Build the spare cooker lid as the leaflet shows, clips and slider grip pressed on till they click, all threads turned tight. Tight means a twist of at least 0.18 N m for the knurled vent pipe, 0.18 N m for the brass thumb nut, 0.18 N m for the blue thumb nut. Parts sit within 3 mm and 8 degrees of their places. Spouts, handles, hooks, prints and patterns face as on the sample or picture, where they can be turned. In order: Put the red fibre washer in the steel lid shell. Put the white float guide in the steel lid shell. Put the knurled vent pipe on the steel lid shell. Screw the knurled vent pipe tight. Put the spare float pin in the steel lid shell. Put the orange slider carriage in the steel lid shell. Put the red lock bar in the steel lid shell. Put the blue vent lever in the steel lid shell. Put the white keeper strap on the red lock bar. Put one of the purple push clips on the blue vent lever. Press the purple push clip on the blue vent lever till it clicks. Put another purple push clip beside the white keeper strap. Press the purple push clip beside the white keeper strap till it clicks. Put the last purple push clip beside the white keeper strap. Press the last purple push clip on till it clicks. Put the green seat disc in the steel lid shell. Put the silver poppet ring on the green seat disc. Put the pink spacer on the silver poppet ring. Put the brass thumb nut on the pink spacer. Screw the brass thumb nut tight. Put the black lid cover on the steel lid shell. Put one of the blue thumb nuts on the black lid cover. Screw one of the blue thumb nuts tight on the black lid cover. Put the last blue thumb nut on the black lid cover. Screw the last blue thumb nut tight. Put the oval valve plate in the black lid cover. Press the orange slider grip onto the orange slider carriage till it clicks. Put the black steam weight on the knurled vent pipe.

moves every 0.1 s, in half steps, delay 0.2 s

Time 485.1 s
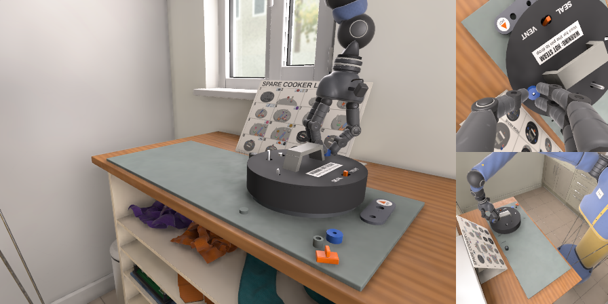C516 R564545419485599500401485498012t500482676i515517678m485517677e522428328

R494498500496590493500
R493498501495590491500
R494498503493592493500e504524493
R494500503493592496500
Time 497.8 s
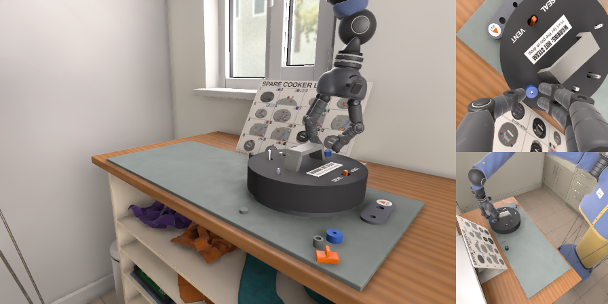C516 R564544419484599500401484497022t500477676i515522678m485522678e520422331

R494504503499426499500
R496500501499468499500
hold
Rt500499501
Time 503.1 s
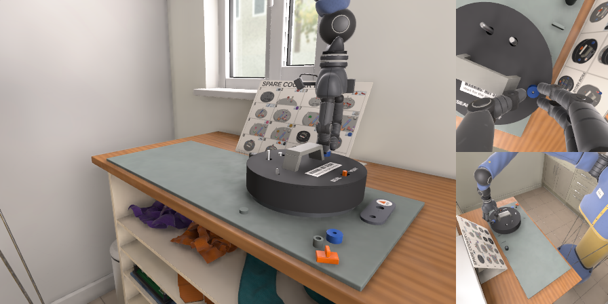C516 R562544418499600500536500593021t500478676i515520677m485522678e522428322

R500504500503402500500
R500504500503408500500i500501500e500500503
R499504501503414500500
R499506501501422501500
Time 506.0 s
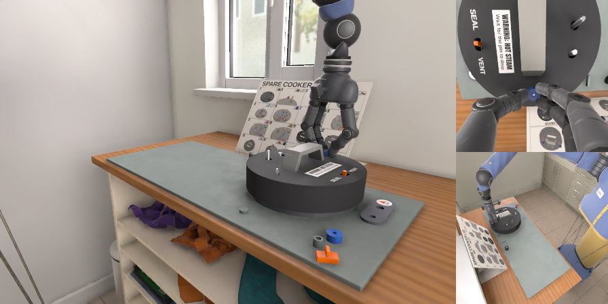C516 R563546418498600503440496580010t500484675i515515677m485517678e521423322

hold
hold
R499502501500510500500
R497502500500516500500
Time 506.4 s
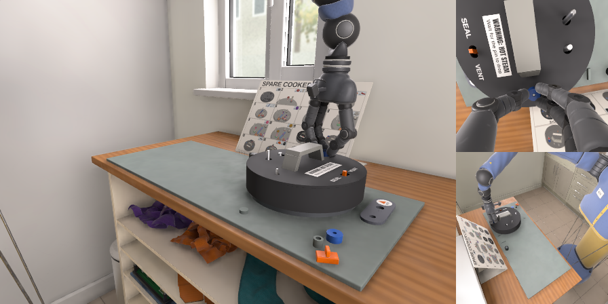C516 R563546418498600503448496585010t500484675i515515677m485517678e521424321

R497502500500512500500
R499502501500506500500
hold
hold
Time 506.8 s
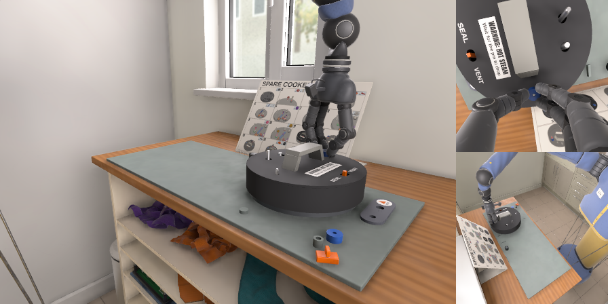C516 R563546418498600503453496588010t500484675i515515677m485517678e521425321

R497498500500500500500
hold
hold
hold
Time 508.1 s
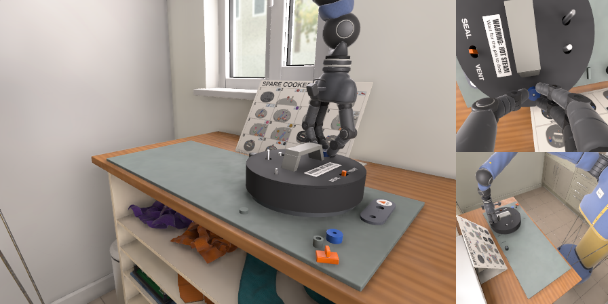C516 R563546418498600503449497586012t500482676i515516677m485518678e521424321

R497462500500498500500t500498500i500503500
R496440496500492500500t500497500
R493432487500482500500t500497500i500503500m500502500
R488440473500452500500t500497500i500503501e486458480
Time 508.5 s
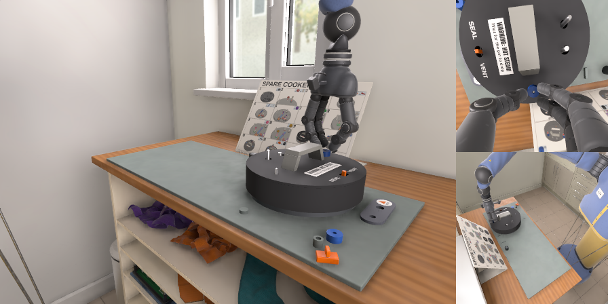C516 R563541418498600503447497585018t500480676i515519677m485521678e521422321

R486454459500422500500e484452474
R483476444499408499500e484460466
R482498434499404499500i500501500e486470459
R481512430499400501500e488480459
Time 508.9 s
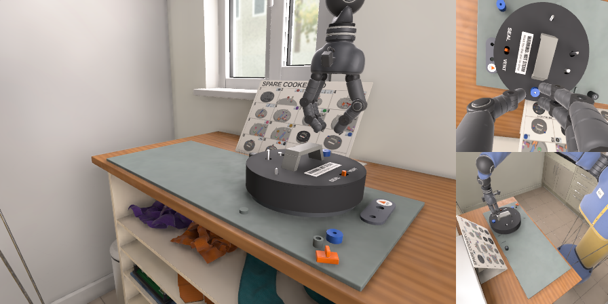C516 R561530411498600502417497556023t500477676i515522678m485523678e517412315

R479516432499398501500e488480461
R478518433499400499500e487480460
R478516433499402499500e487482460
R481516433500402500500e487484460
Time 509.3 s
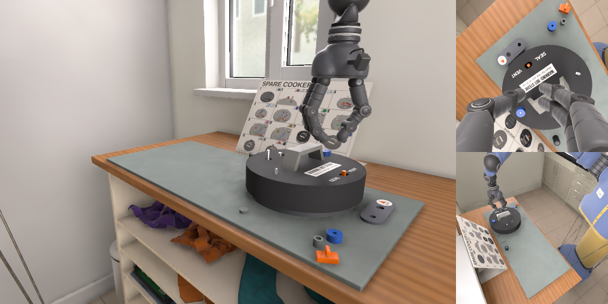C516 R557533395497600500401497484024t500476676i515522678m485523678e514406305

R482518434500402500500e485484461
R481518436500404500500e484486463
R481516436499404499500e484488460
R479516437499406499500e485488461
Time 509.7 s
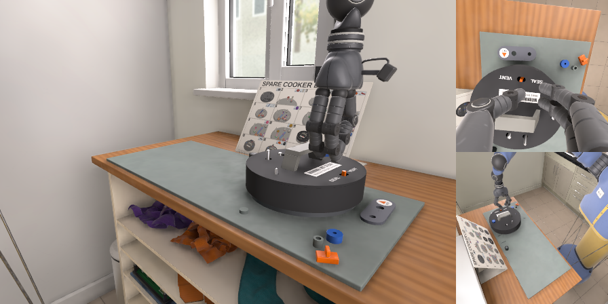C516 R553538381498600499438498422024t500476676i515523678m485523678e510401296

R480516439500410500500e485490461
R482518440500412500500e488504456
R482522443500412500500e494522448
R482526446500414500500e499536443
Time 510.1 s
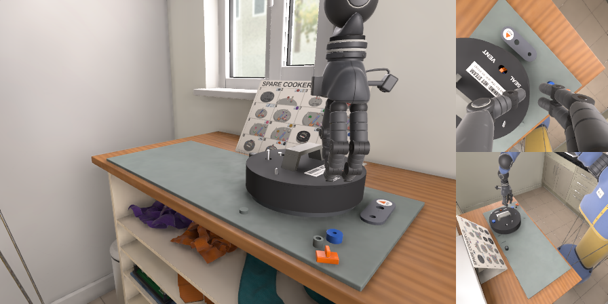C516 R549542367500600498502498400024t500476676i515523678m485523678e506397287

R487532454500420500500e503550445
R488540464500432500500e510566449
R491544479497454500500e517574462
R495540491499480499500e518570475
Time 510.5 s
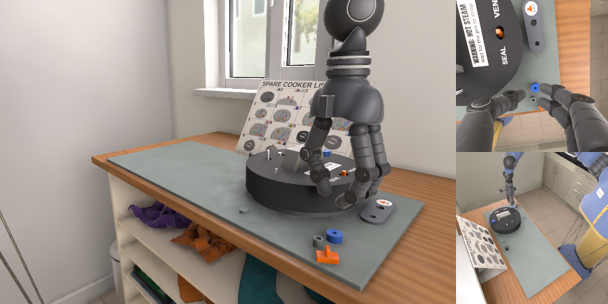C516 R546549356501600499560499420024t500476676i515523678m485523678e504403274

R496530498e512552483
Re506526492
hold
hold
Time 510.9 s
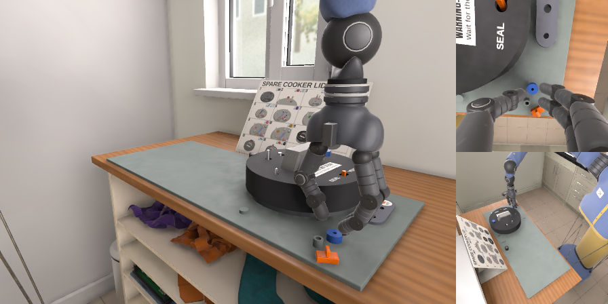C516 R545557354501600499571498429024t500476676i515523678m485523678e507416268

R497498500
R499506501t500497500i500502500m500502500e504516499
R499520501e509540492
R497528500e510550488
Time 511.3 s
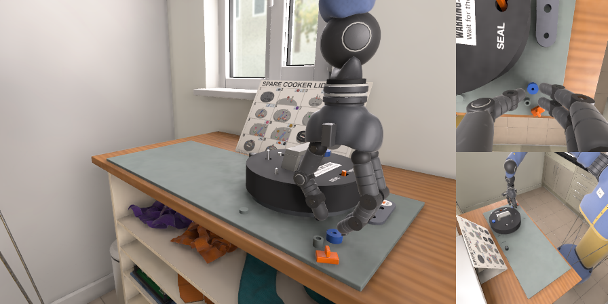C516 R545557354501600499571498429024t500476676i515523678m485523678e507417267

R499524499e509544489
R499512501e506530494
R496502501500500500500
hold
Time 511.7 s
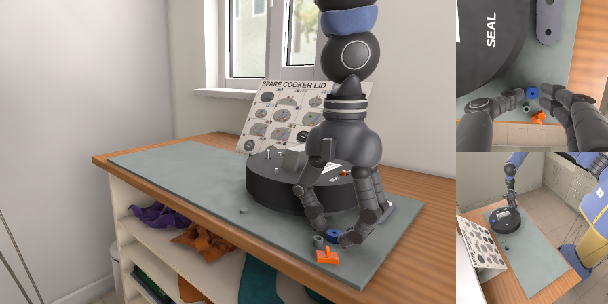C516 R546563354501600499571498429029t500473676i515524678m485525678e509424266

hold
hold
Rt500504500i500495500m500495500
R499498501
Rm500495500
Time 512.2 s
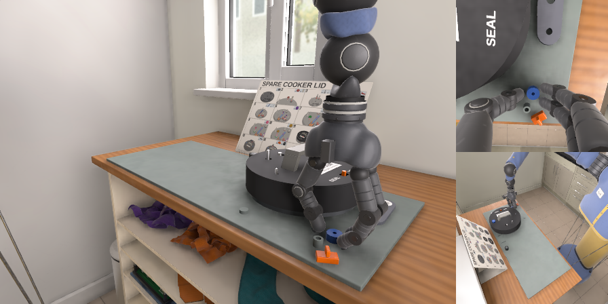C516 R545563354501600499571498429029t500473676i515524678m485525678e509426265

Rt500504500i500495500m500495500
Rt500504500i500495500m500495500
Rm500495500
Rt500499500i500499500m500495500
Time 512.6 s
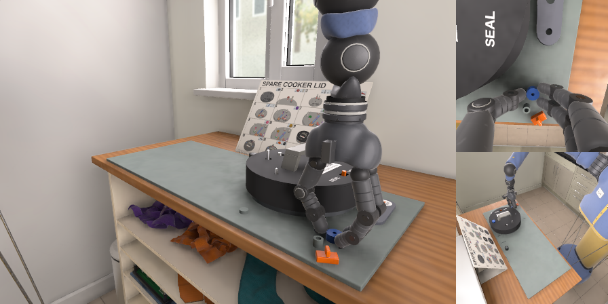C516 R546563354501600499571498429019t500478676i515519678m485519678e509426266

Rt500502499i500499499m500498499
Rt500505498i500497498m500497498
Rt500507498i500496498
R496490501t500505499i500497499m500498499e500510494
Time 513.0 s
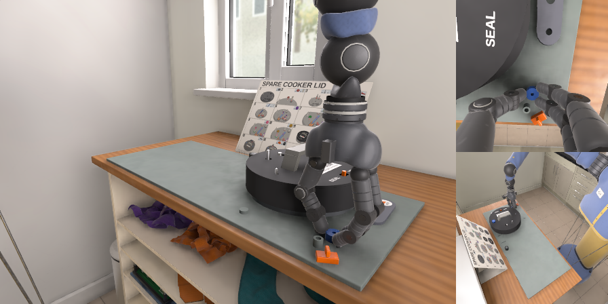C516 R546563354501600499571498429016t500478676i515517678m485516679e509426266

R496478501m500497499e498518483
R494460503500498500500e496514484
R490440510500494500500t500505498i500496499m500496499
R478428529500486500500t500506498
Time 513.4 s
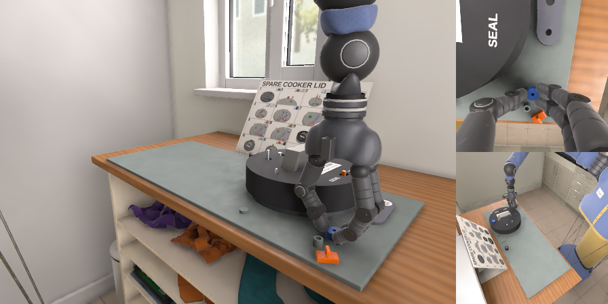C516 R545561354501600499571498429014t500480676i515516677m485516678e509427264

R462426556500474500500
R447434575499468501500i500495498m500495498
R438450586499466501500t500507497m500494498e514460564
R441464583500468500500i500494498
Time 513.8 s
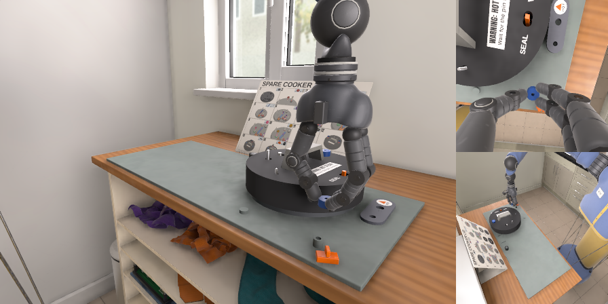C516 R541548360502600500578499437014t500480676i515517678m485516678e508422265

R450472572500472500500
R459482555500478500500
R471494539500486500500
R480500522501492501500
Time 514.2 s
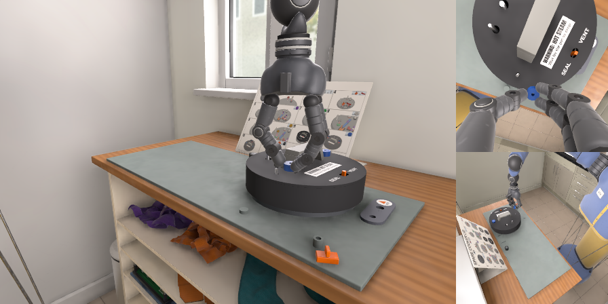C516 R530539377502600499591498458013t500480676i515516677m485516678e511415278

hold
hold
hold
R500504511
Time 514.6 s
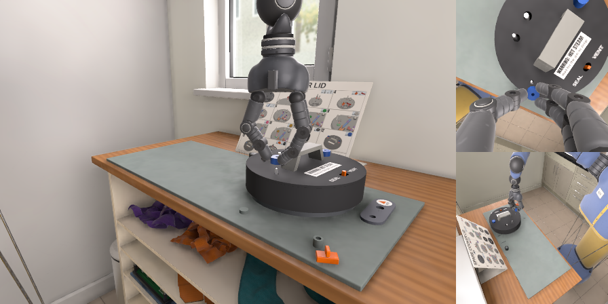C516 R526539383502600499593498464013t500480676i515516677m485516678e512414283

R499512520
R499514520
R500510514
hold
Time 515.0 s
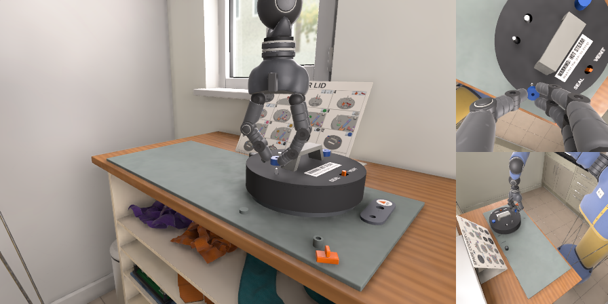C516 R526540385501600500593499464013t500480676i515516677m485516678e513415285

hold
hold
hold
hold
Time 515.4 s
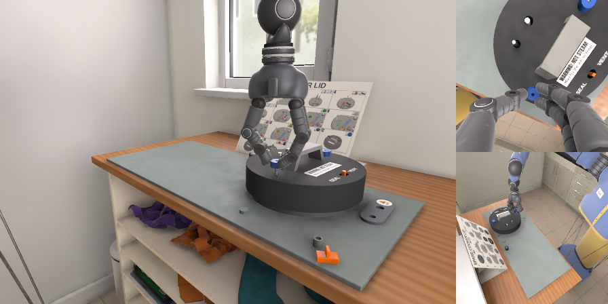C516 R526542386501600500593499464013t500480676i515516677m485516678e514415287

R497500503
R498500504
R499500501e500498503
R497500500
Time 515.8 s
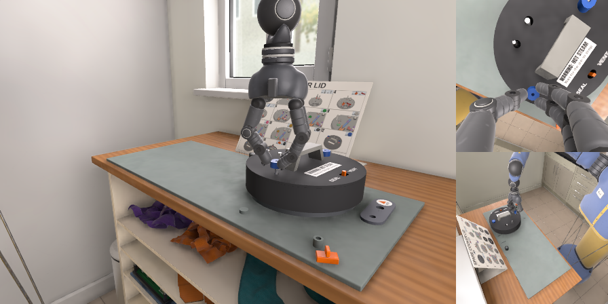C516 R526542387501600500593499464013t500480676i515516677m485516678e514416287

R496502498
R496504498
R497502500
R497502503
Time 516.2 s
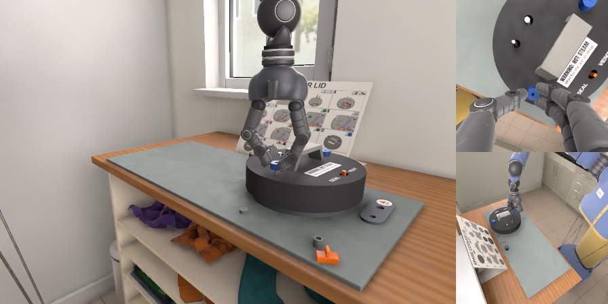C516 R526543386502600500593498464013t500480676i515516677m485516678e514415288

R497504503
hold
R497500500
hold
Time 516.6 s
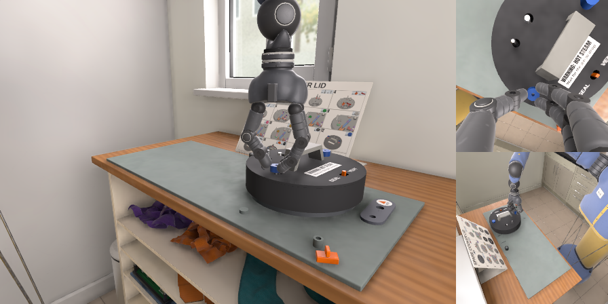C516 R526545386501600500593499464013t500481676i515516677m485516678e514416288

hold
R499496501499524499500t500508497m500493497
R497496503497550497500
R497498503499574499500t500509497
R499498501500590500500e506516500
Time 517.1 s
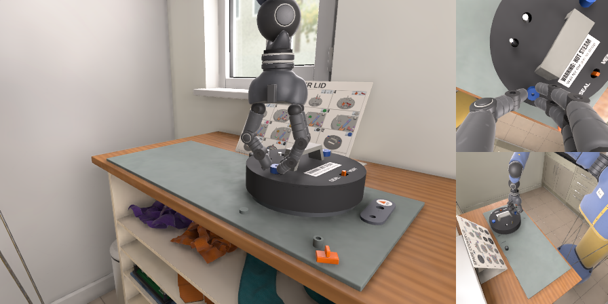C516 R526545386502600499591498458013t500481676i515515677m485516678e514416288

R499496501501598501500
R499496501500598500500
R500498500503600500500e503524489
R499498499506600500500
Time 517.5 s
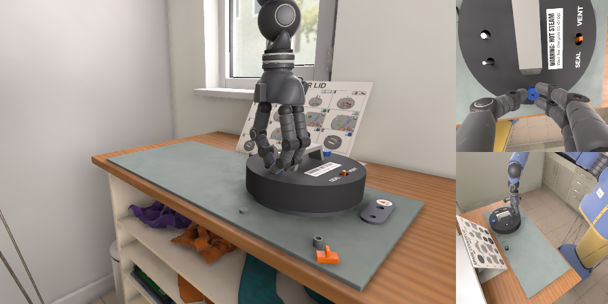C516 R526545387501600498548498412012t500481676i515516677m485516678e515419288

R499496499506598500500
R499498499503596500500e502520487
R497498500500596500500
R497496500500594500500
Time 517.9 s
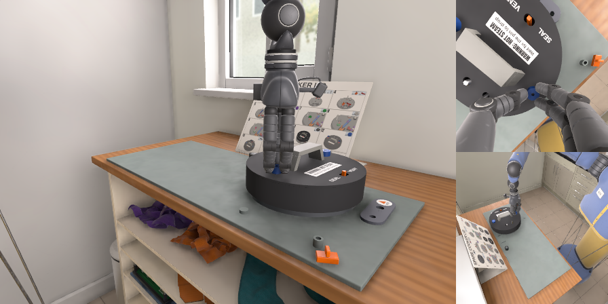C516 R527545386500600501476501403013t500481676i515515677m485516678e516424284

R497498500500594500500e502514496
R497498500500596500500
R497496500500596500500
R499498499499596501500e504520496
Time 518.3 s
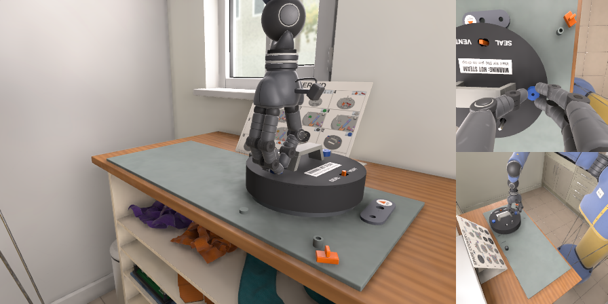C516 R527545386500600501418501442012t500481676i515515677m485516678e516427283

R499498499500598506500
R499498499501600507500e500518486
R497498497503600509500
R496498498505600509500
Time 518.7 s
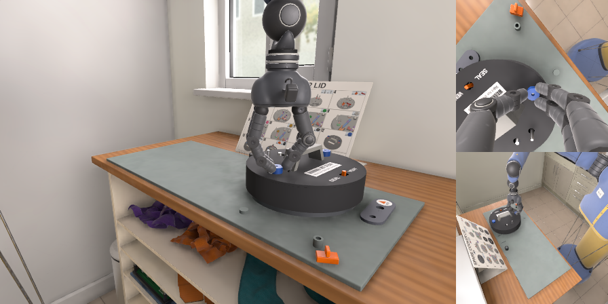C516 R527545386499600500401499511012t500481676i515515677m485516678e517430283

R496498498507598507500e493530460
R494498497508598506500
R494498497510596505500e487526454
R494498497510594505500
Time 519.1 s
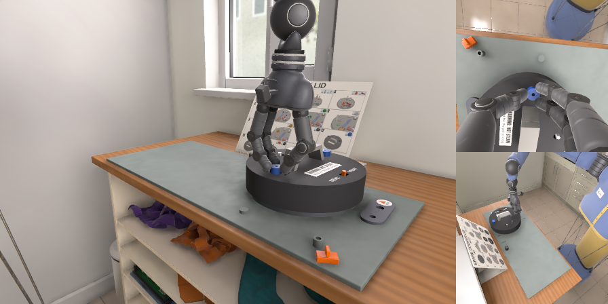C516 R527545385495600506435492575012t500481676i515516677m485516678e516435277

R494498500508590503500
R493498501506590500500e494516479
R494498503504588499500
R493498504504586499500e500502503
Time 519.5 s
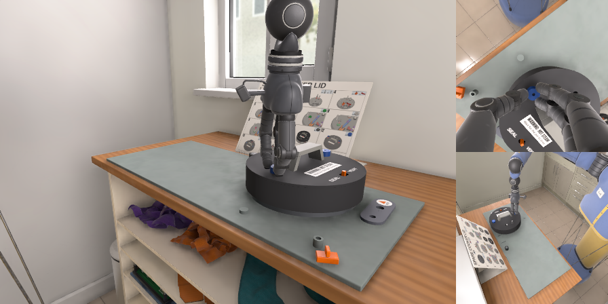C516 R526545385500599514499486599012t500482675i515516678m485517678e513440268

R493498504501584499500
R496498504500584500500
R496498504500584500500
R497498506500582500500e512494533
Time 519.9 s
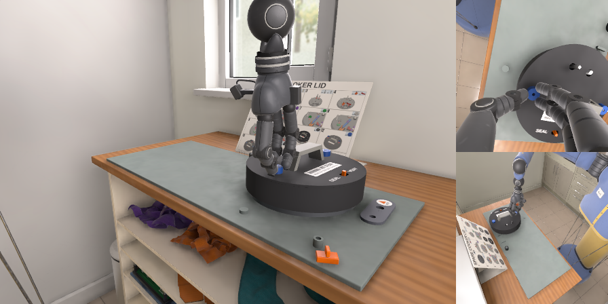C516 R526545385510599513559484579012t500482675i515516678m485517678e514440270

R496498504500556500500
hold
Rt500507498i500493498m500492498
hold
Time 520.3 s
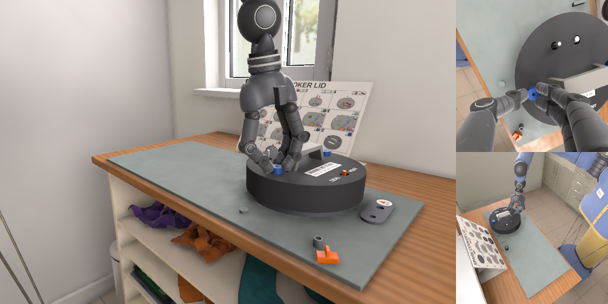C516 R526545386515599506592484536012t500482675i515516678m485517678e516439276

Rt500506498i500494498m500493498
R499498501500496500500t500502499i500498499m500497499
R499498501500488500500t500499500i500501500m500501500e496492490
R499496499500474497500t500498500i500502500m500502500
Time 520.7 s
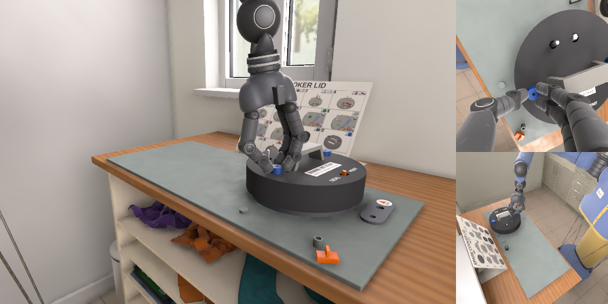C516 R526545386515599506592484536012t500482676i515516678m485516678e516439277

R499494499500460497500t500498500i500503500m500504500
R499494499500442500500e488504467
R501492499499426501500
R501490499500416500500
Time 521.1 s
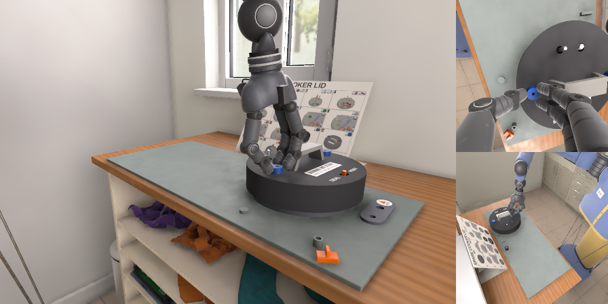C516 R526545386514599509581483556017t500479676i515519678m485519678e515438274

R501492499500414500500e489506471
R500494500500412500500i500502500m500501500e492498483
R501494501497412500500t500499500
R500496503494410500500i500502500m500501500
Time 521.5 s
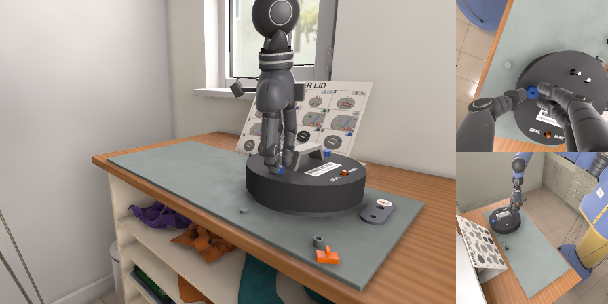C516 R526543385506599515533484593019t500479676i515519678m485520678e513438268

R500496503492408500500t500498501e509486527
R500498503492408497500
R501496504492406494500e510478540
R498496504490404493500
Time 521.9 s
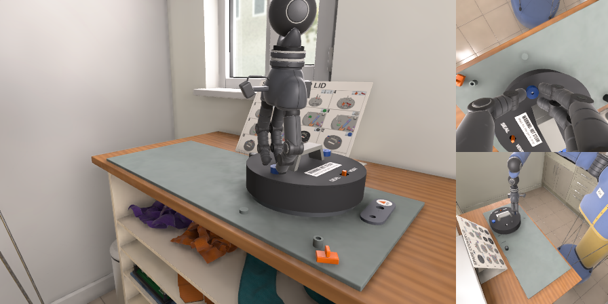C516 R527543385496599512467488594022t500477676i515521678m485521678e514435271

R497494506492404491500e507470543
R496498504495402491500
R497496503496400490500
R496498501497400491500e501482518
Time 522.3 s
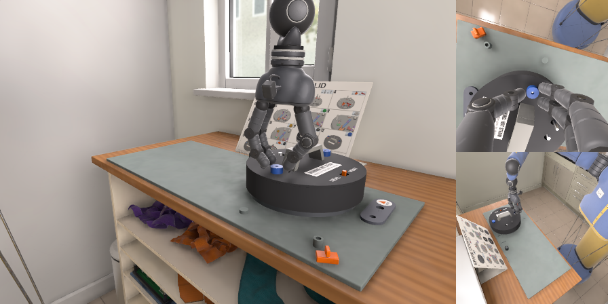C516 R527543386496600503413495549023t500476677i515522678m485521678e515429280

R497496503497404494500
R497496503499404496500
R497498503500406497500e497490500
R496498501500406500500
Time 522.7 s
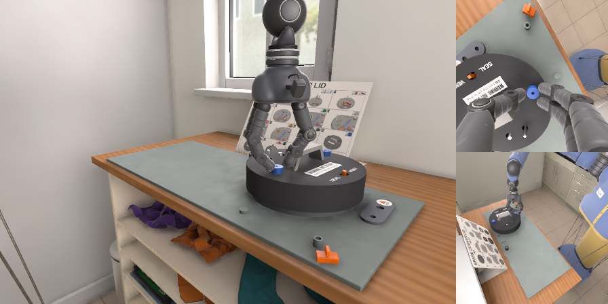C516 R527543386500600500403500477023t500476677i515522678m485521678e516425284

R496496501500404500500
R496496504500404500500e497488503
R497496503500404500500
R496496501497404500500
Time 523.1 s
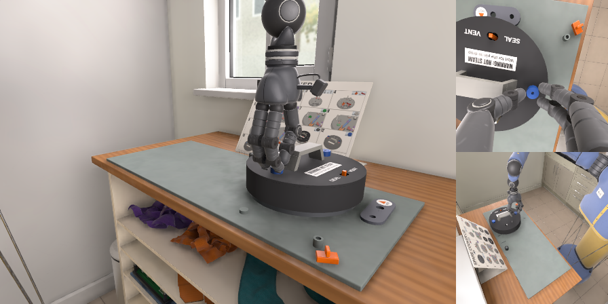C516 R527543386500600501442501419023t500476677i515522678m485521678e515422284

R496498501494404500500e501484521
R494498503493400498500
R494496503492398497500e499474531
R493498501490398495500
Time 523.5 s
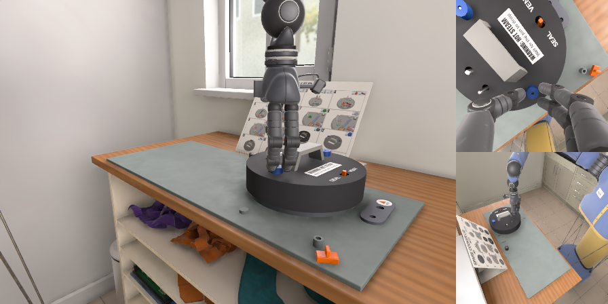C516 R527543387500600498510498401023t500476677i515522678m485521678e515418287

R493500501490396493500e496476525
R493504498492396491500
R493504498495398491500
R494506497496404490500e495492486
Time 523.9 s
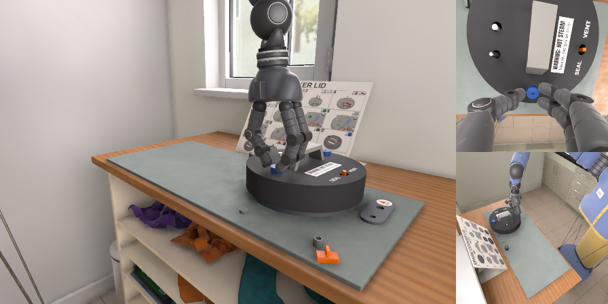C516 R526544387507600494577491437023t500476677i515522678m485521678e514412294

R496504498497434494500
hold
R497498503500496500500
hold
